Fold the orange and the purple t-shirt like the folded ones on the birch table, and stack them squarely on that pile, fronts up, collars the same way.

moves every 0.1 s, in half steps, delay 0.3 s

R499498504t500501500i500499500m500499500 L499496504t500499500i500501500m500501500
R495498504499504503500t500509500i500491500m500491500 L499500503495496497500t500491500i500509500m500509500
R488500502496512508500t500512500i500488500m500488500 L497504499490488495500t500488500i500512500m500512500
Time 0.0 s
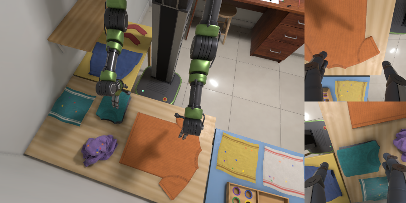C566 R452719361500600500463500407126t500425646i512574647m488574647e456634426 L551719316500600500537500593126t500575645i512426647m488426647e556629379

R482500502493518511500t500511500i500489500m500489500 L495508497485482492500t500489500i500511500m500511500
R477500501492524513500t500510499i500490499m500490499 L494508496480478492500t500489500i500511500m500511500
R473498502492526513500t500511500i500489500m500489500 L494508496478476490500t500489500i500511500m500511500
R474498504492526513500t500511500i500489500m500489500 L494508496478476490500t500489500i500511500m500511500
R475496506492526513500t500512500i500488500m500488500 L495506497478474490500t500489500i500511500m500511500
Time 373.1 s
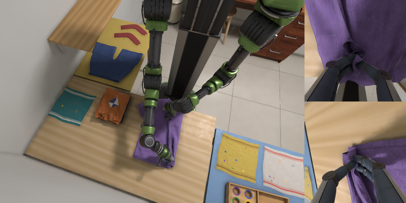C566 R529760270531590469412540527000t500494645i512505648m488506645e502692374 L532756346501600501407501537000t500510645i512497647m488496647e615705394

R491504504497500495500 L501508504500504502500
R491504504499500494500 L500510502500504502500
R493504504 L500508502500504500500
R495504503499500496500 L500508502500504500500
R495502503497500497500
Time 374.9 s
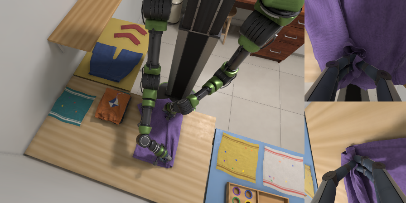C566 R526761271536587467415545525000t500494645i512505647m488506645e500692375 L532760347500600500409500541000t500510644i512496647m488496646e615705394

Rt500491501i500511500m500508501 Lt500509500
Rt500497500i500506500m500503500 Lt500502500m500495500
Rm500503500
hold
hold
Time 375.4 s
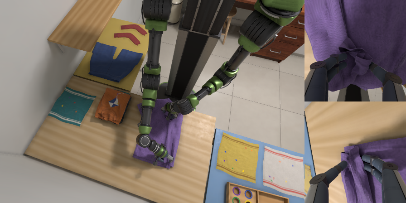C566 R526761271537587467415545525037t500472646i512526647m488526647e500692375 L532760347500600500409500541043t500532646i512471646m488471647e615705394

Rm500503501
hold
Rm500503501
Rm500504501
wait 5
R498500502501500504500m500505501 L496498501500500502500
R498498500504500507500 L492498502501500504500
R496496501505500511500 L490498502502498508500
R496496501505500513500 L488498503502496510500
R494496501505500515500m500504500 L488496503502496510500
R495496503508498517500 L484496501502496510500
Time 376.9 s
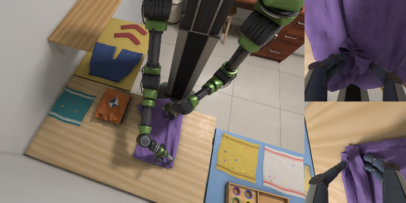C566 R525761271535588468414544526039t500471645i512528647m488527646e500692375 L532760347499600500409499541045t500531646i512469646m488470647e615705394

R492496502508498519500 L482496502503496512500
R490496502509498521500m500499500 L482498502505496511500
R488496503509500521500m500497500 L480496500505496513500
R486494503509500521500 L480496500505496513500
R485494505508500519500 L476496501503494514500
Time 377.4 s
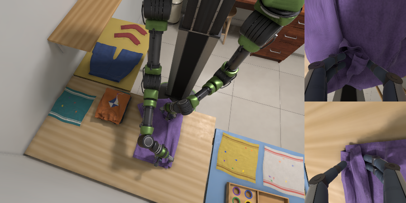C566 R524761271525593473409532527041t500471645i512528647m488531647e501692374 L529759347492600502408492539045t500531646i512469646m488470647e615705394

R483496506508500519500 L474496502503494514500
R479498507508500517500m500499500 L470496503505494513500
R477498507507500515500 L467496501505494513500
R473500508507500513500 L465496499505494515500
R472500510507500513500 L465496499505494515500
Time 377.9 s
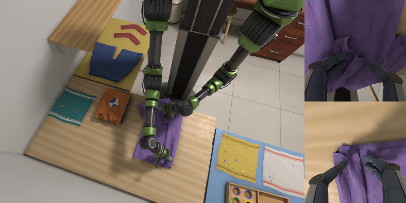C566 R520761272511597479406517528040t500471645i512528647m488529647e503691373 L523759347483598505408482535045t500531646i512469646m488470647e615705394

R474500510507500515500 L471496500505494515500
R475498509507500513500 L478494501505494513500
R481494508506500511500 L488492503505496511500
R484490510 L494490501504496507500
R487482507 L498484502503498505500
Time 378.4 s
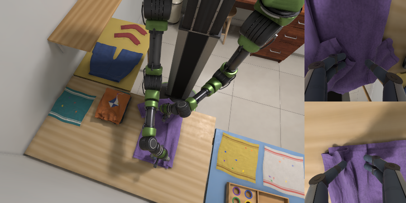C566 R515761273501599484404506529039t500471645i512528647m488528647e503691372 L516758347472596508409471530045t500531646i512469646m488470647e613705393

R490472508 L500476502503496503500
R491462506 L502470502
R491456506 L502466502501498504500
R493452506 L502464502501498504500
R495452505 L502464502
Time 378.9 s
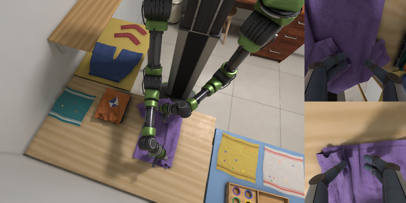C566 R511759275496599487404500529039t500471645i512528647m488528647e502691373 L514755347466594510410465526045t500531646i512469646m488470647e614705393

R497456505 L504466501502498502500
R499462504 L504470501
R499474504 L502480502
hold
hold
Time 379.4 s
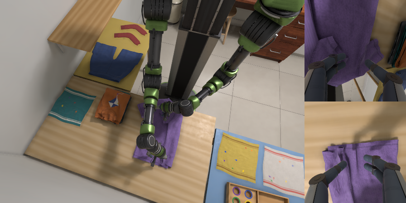C566 R509749275496599487404500529039t500471645i512528647m488528647e502692374 L515748347464593510410463524045t500531646i512469646m488470647e615705394

hold
R489496506t500504500i500495500m500495500 L507498496t500496500i500504500m500504500
R480492511t500505500i500494500 L516496488498498498500t500495500i500505500m500505500
R469490517500500498500m500495500 L523494483497498497500t500495500m500505500
R464490520i500498499 L526494478495498495500t500495500i500505500m500505500
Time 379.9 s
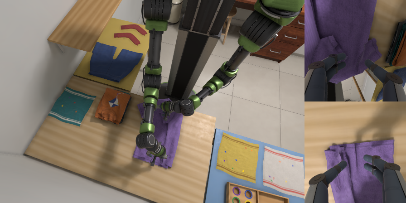C566 R509746276496599487404500529039t500471645i512528647m488528647e502692374 L515746347464593511410463524045t500531646i512469646m488470647e615705394

R460490525499502496500t500508498i500493498m500493498 L527494476495500495500t500495500i500505500m500505500
R457488528t500503499i500497499m500498499 L527494472495498495500t500499500i500501500m500501500
R456488532497502497500t500507498i500494499m500494499 L526494468496498493500t500494498i500504499m500504499
R455490537t500498501i500502501m500502501 L523494464496498493500t500499500i500502500m500501500
R454490541499502496500 L520494461494498493500t500495499i500503499m500504499
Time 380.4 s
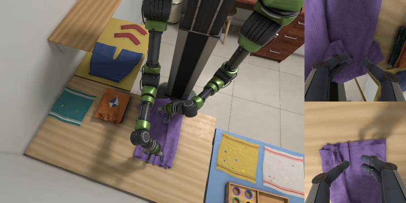C566 R502744279498599486404502530023t500479645i512520646m488520646e499693377 L520745342466594508409465524030t500524646i512477646m488477647e615705395

R453492545499502496500 L515494458494498493500t500492498i500506499m500507499
R453492545499502494500t500498501 L507494456494498493500t500501501i500500501m500500501
R452494550 L500494455494500493500i500499501m500498501
R451496556501502496500 L492494453492500492500
R453498566503502497500 L485494448492500492500m500498500
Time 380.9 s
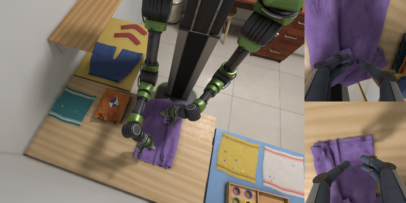C566 R492742287500599485405505531025t500479645i512521646m488521646e496696384 L524744334471596504407471524018t500517644i512481645m488482646e613705393

R454498578503504497500 L476492440490500490500
R456498588506504499500 L475494432490500490500
R458498597506504499500 L471494422490500490500
R464498604506504499500 L468494419490500490500
R470500607506504499500 L467494415490500490500
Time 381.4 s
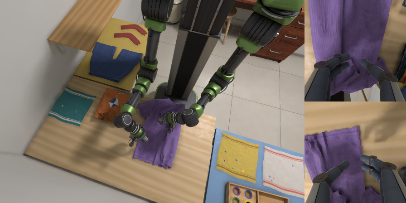C566 R482742300503599486406508533026t500478646i512521646m488521647e495700393 L522743322477597499406478525025t500522646i512479647m488479647e607705385

R479500607 L468494419490500490500
R487500599506502499500 L469496425490500490500
R495500591506502499500 L471496433490500490500
R503500581506502499500 L469498441490500492500
R507500576506502501500 L466498448
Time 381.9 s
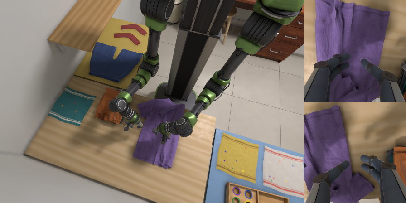C566 R475742322504599489407508535026t500478646i512521646m488521647e497704407 L515742304484598492404487526026t500522646i512479647m488479647e596702372

R510502572506502501500 L460500456493500497500
R509504568 L455502463493500497500
R510508565504502499500 L448504470493500495500
R512508563504502499500 L445504473
R513510559504502499500 L442504478495502497500
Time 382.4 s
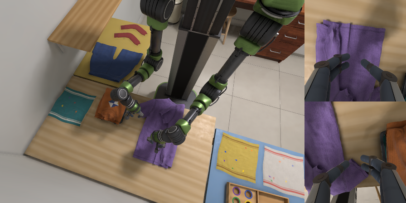C566 R475742339504600493407506537026t500478646i512521646m488521647e503705419 L507742292489599487404493527026t500522646i512479647m488479647e586697361

R512510555504502501500 L441504482495502497500
R513510550504502501500 L442506486
R515508548 L443506490496500499500
R514508546504500499500 L447506491496500499500
R513508542504500499500 L450504495494500499500
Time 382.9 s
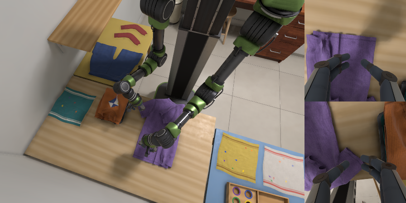C566 R478744352504600495408506538026t500478646i512521646m488521647e510705428 L495744286492598483404497528026t500522646i512479647m488479647e577690354

R514508536 L454504498496500499500
R513506530502502500500 L459504499496500499500
R509504521 L473502500
hold
hold
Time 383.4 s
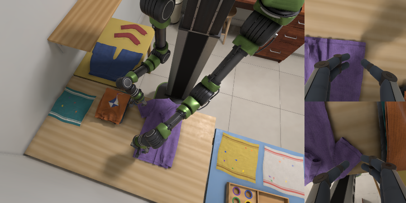C566 R480746361505600498408505539026t500478646i512521646m488521647e515704434 L484745285494598481404499528026t500522646i512479647m488479647e568684350

L502498502
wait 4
L504498501
hold
hold
hold
R504506501500500502500 L502506502
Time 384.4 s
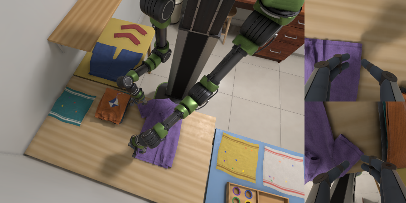C566 R481747363505600498408505540026t500478646i512521646m488521647e517704436 L481746285494598480404500528026t500522646i512479647m488479647e565681349

R504514501 L502514500502500500500
R507522503 L502522500
R507526503503500503500 L502526500502500500500
R506532501 L502532502502500500500
R508534500501500504500 L502534500502500500500
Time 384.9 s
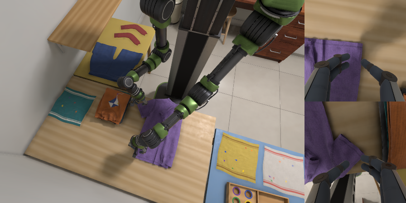C566 R481748362504600498408505540026t500478646i512521646m488521647e517704436 L481747284494598480404500528026t500522646i512479647m488479647e565681349

R508534500501500504500 L502536500
R508534500 L502538500502502500500
R506532501501500504500 L500536502502502500500
R507532503 L500532500
R507528503 L500528502502500500500
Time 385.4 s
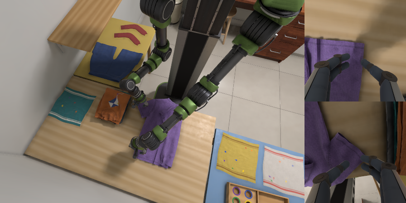C566 R482755363502600500408502540026t500478646i512521646m488521647e518703438 L481755284495598482404500528026t500522646i512479647m488479647e563678347

R507522503500500502500 L502522502
R504514501 L502514502502500500500
hold
hold
hold
